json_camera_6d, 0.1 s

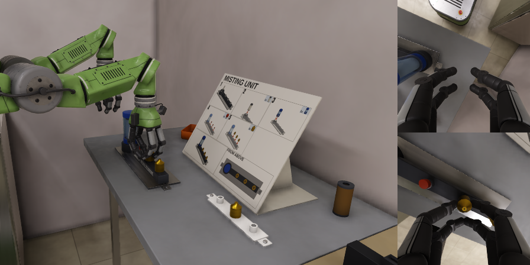R -159 66 971, -3 95 30, 85 19 -49, 21, tips 19 -17 147, 18 20 146, -18 6 143, -18 -5 142. L -343 -92 1213, -3 95 30, -76 -22 61, 25, tips 19 20 146, 18 -21 147, -18 -20 147, -18 20 146. Base. Camera 418, 4 -95 -30
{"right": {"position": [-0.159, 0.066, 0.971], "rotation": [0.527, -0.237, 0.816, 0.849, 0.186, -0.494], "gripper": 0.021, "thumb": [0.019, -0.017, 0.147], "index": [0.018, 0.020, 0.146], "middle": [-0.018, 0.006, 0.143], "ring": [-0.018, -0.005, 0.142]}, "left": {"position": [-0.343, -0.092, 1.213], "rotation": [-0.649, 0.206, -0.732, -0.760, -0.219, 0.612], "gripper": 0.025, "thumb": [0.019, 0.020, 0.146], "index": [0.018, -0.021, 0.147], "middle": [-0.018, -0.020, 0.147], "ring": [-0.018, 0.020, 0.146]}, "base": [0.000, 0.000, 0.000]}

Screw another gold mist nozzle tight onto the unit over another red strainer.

{"right": {"position": [-0.164, 0.065, 0.977], "rotation": [0.857, -0.124, 0.500, 0.514, 0.273, -0.813], "gripper": 0.021, "thumb": [0.019, -0.018, 0.147], "index": [0.018, 0.021, 0.146], "middle": [-0.018, 0.007, 0.143], "ring": [-0.018, -0.006, 0.142]}, "left": {"position": [-0.343, -0.091, 1.213], "rotation": [-0.649, 0.206, -0.732, -0.760, -0.219, 0.612], "gripper": 0.025, "thumb": [0.019, 0.020, 0.146], "index": [0.018, -0.020, 0.147], "middle": [-0.018, -0.020, 0.147], "ring": [-0.018, 0.019, 0.147]}, "base": [0.000, 0.000, 0.000]}
